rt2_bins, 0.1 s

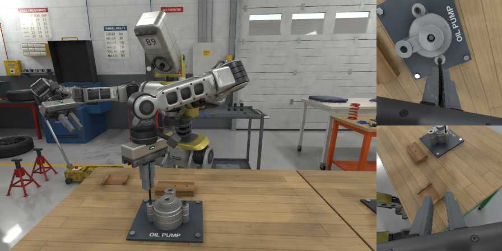R 470 -132 212, 0 77 -64, 100 0 0, 21. L 531 237 117, 0 0 -100, 98 -19 0, 5. Base. Camera 911 562 404, -85 -45 -26, -47 88 -1

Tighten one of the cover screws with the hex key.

0 128 128 128 128 128 128 207 128 128 128 129 129 85 255 128 128 128
